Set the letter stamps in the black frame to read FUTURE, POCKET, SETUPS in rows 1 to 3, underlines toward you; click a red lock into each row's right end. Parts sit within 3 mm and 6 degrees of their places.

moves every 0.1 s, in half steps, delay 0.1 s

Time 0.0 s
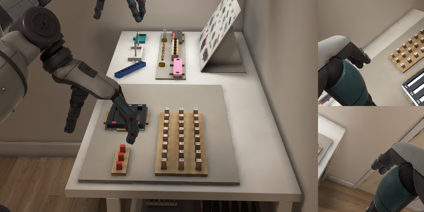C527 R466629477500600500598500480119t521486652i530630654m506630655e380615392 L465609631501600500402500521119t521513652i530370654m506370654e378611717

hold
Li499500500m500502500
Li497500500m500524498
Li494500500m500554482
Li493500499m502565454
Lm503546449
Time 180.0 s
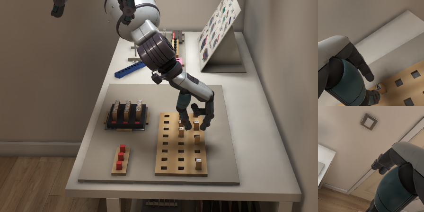C527 R466563476500600500598500480119t521486652i530630654m506630655e369550401 L526673557499600500400499500010t521463653i524420655m509446592e442564641

L502502501
L500500500
hold
hold
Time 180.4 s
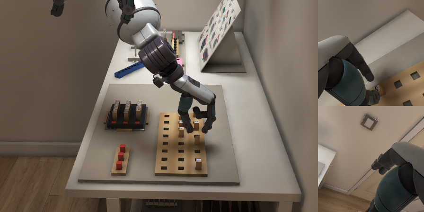C527 R466563477500600500598500480119t521486652i530630654m506630655e369550401 L527673557500600500400500500010t521463653i524420655m508446593e442565641

hold
L500514500
L500528500
L500534500
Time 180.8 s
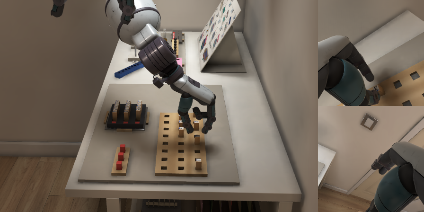C527 R466563477500600500598500480119t521486652i530630654m506630655e369550401 L527675557500600500400500500010t521463653i524420655m508446593e442567640

L502524501
L502512501
hold
hold
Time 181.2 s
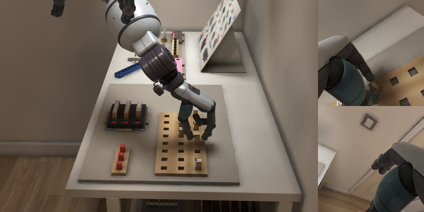C527 R466563477500600500598500480119t521486652i530630654m506630655e369550401 L527679557500600500400500500010t521463653i524420655m508446593e442569639

Lt500499500i500501500
Lt500496500i500504500
L500502500
Lt500496500i500504500
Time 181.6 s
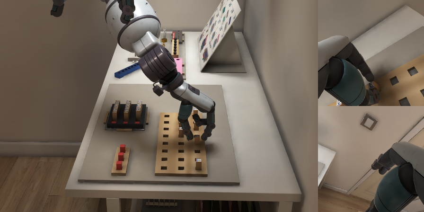C527 R466563477500600500598500480119t521486652i530630654m506630655e369550401 L527679557500600500400500500006t522461653i524423655m508446593e442569639

Lt500496500i501504500
Lt500496500i501504500
Lt499500500i500501500
Lt500497499i500504499m500500499
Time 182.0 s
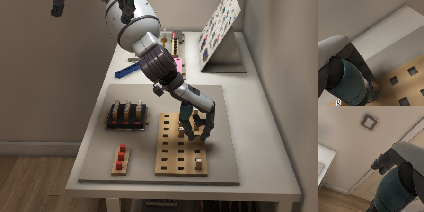C527 R466563477500600500598500480119t521486652i530630654m506630655e369550401 L527679557500600500400500500002t522458653i524426655m508446593e442569639

Lt501493498i501507498m500501496
Lt501491497i501508497
L500498500m500500496
L500486500t501491498i501509498m500500496
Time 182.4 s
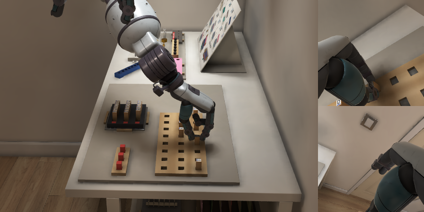C527 R466563477500600500598500480119t521486652i530630654m506630655e369550401 L527680557500600500400500500000t521457653i524427655m508447589e442569639

L499468502m500500496e501474506
L495444504m500500496
L485432512
L460448531m500500496
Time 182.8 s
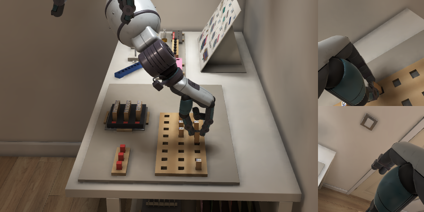C527 R466563477500600500598500480119t521486652i530630654m506630655e369550401 L527674558500600500400500500000t521457653i524427655m508446585e442565641

L436474554502498501500e476474573
L417492568502496501500m500500497e468480584
L409498572499494502500m500499498e462486587
L405502574499494502500e455492590
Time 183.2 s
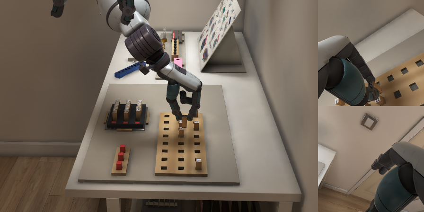C527 R466563477500600500598500480119t521486652i530630654m506630655e369551401 L513666568501600501400501498001t521457653i524427655m509446580e435559659

L405502574m500498498e452494588
L404504576501496503500e448496586
L405504574501496503500e443500582
L415510566e447502570
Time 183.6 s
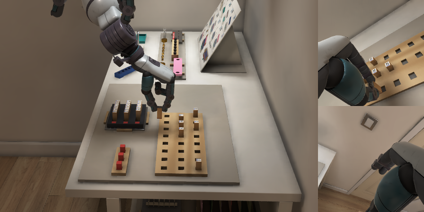C527 R466563477499600500598501480119t521486652i530630654m506630655e369551401 L496666581501600500400501495001t521457653i524427655m509444578e427558673

L429522556501498503500e455508554
L451538537501498503500e475516531
L476538518e491518511
L492528504e500512500
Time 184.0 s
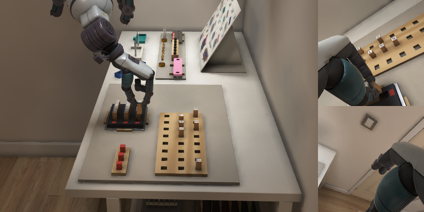C527 R466563477500600500598500480119t521486652i530630654m506630655e369551401 L481671593500600500400500493002t521457653i524427655m509444578e418561684

hold
hold
hold
hold
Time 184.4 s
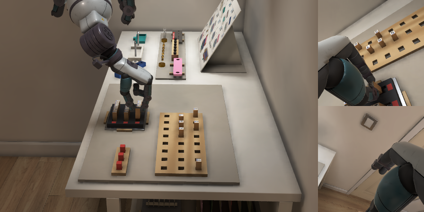C527 R466563477500600500598500480119t521486652i530630654m506630655e369550401 L481673593500600500400500493002t521457653i524427655m509444578e418561684

hold
L501500498499502497500
L501500498501502496500
L500502500
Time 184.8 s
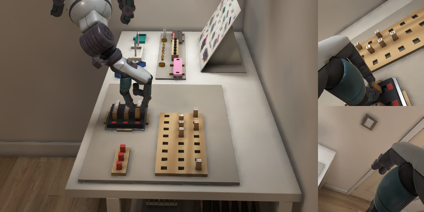C527 R466563477500600500598500480119t521486652i530630654m506630655e369550401 L481673593501600500400501494002t521457653i524427655m509444578e418561685

hold
L502504501
L500506500
L500508500t502491498i501509497
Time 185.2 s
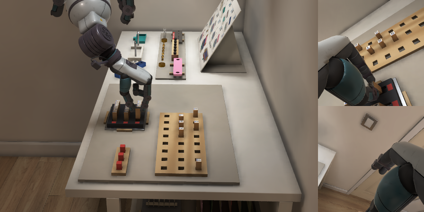C527 R466563477500600500598500480119t521486652i530630654m506630655e369550401 L481674593502600500400502494002t521457653i524427655m509444578e418562684

L499510502
L501512503
L499514504
L499514504
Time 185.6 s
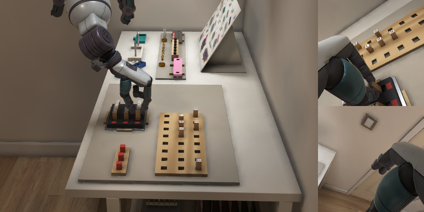C527 R466563477500600500598500480119t521486652i530630654m506630655e369550401 L481676593502600500400502494002t521458653i524427655m509444578e418563684

L499512504
L502508504
L501502503
L501502503
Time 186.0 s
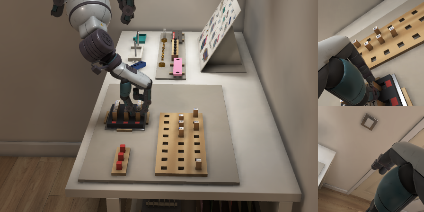C527 R466563477500600500598500480119t521486652i530630654m506630655e369550401 L481678594502600500400502494002t522458653i524427655m509444578e418564684

hold
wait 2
Lt501495499i501504499
Lt499500500i500501500
Lt500501500i500499500
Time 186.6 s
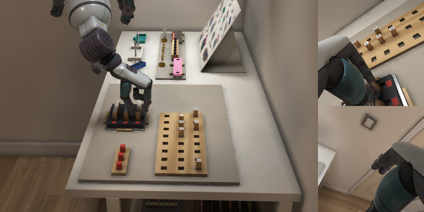C527 R466563477500600500598500480119t521486652i530630654m506630655e369550401 L481678594502600500400502494002t522458654i524427655m509444578e418564684

hold
Lt501501500i500499500
Li500499500
Lt500505500i499495500m500500501
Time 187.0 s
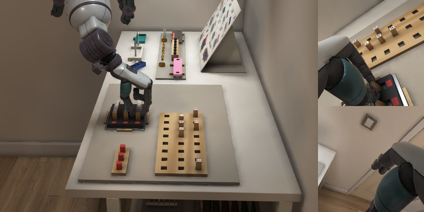C527 R466563477500600500598500480119t521486652i530630654m506630655e369550401 L481678594502600500400502494005t521460654i524426655m509444578e418564684

Lt500505499m500500502
Lm500501505
Lm500501507
Lt499504501m500503508
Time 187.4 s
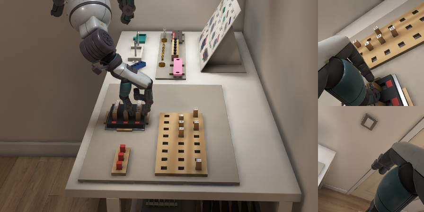C527 R466563477500600500598500480119t521486652i530630654m506630655e369550401 L481678594502600500400502494009t522462653i523421655m509444581e418564684

Lm500501508
L500500500m500500507
Lt499504501m500500503
L503500499t499504501m500499502
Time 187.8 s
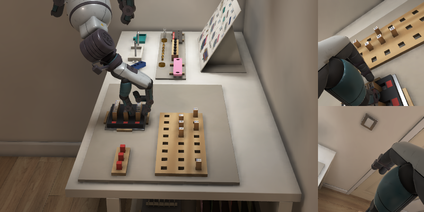C527 R466563477500600500598500480119t521486652i530630654m506630655e369550401 L481678594501600500400502494009t522462653i523421655m509446592e418564684

L504500501t499504501
L503490499e499490502
L500470500e496480507
L498454489t500501500e498474506
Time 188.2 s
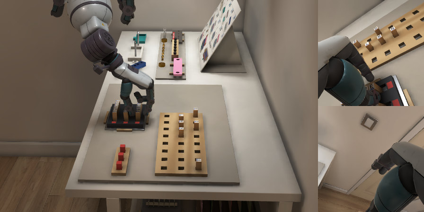C527 R466563477499600500598501480119t521486652i530630654m506630655e369550401 L482678594501600500400501494011t521465654i523421655m509445593e418564684

L493450471t500498500e508478496
L489462445e524488475
L486480419e540500450
L481502399e553512430
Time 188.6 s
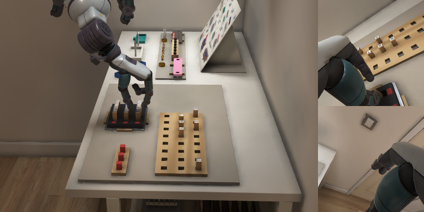C527 R466563477500600500598500480119t521486652i530630654m506630655e369550401 L480668589502600500400502494011t521464654i523421655m509445593e419559683

L477508389501502503500e557516418
L476506388e555516414
L477504389e550516410
L479506397e544518412
